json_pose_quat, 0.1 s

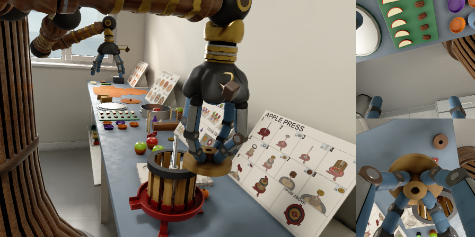R 585 -514 279, 1 0 -100, -65 76 -1, 31, tips 0 -26 179, 24 -1 179, 1 25 179, -26 0 179. L 216 600 287, 0 0 -100, 71 -71 0, 195, tips 0 110 179, 110 0 179, 0 -110 179, -110 0 179. Base. Camera 451 -978 479, 13 95 -28, 99 -11 9
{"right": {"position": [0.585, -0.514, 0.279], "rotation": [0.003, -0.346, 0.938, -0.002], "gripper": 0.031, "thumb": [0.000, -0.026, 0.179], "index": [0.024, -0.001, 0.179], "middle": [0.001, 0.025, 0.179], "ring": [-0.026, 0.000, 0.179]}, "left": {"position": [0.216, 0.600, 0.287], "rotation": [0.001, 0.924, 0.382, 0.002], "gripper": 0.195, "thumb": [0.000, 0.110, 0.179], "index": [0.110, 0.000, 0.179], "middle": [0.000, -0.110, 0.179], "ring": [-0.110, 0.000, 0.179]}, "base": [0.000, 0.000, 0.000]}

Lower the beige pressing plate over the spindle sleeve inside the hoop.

{"right": {"position": [0.569, -0.466, 0.292], "rotation": [0.001, -0.346, 0.938, 0.001], "gripper": 0.016, "thumb": [0.000, -0.012, 0.172], "index": [0.002, 0.001, 0.167], "middle": [-0.001, 0.004, 0.168], "ring": [-0.004, 0.000, 0.168]}, "left": {"rotation": [0.001, 0.924, 0.382, 0.001]}}
